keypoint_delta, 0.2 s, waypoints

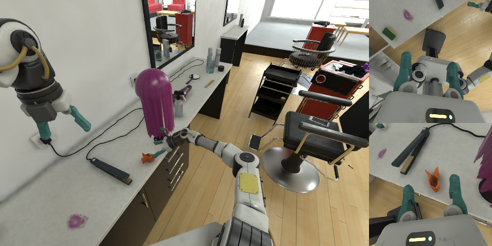R -153 685 549, -87 50 -5, -5 0 100, 72. L -280 272 276, 0 100 0, 95 0 30, 72. Camera 788, 0 67 74, 100 0 0

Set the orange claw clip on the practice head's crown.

R493522501499500516501500484 L500500500
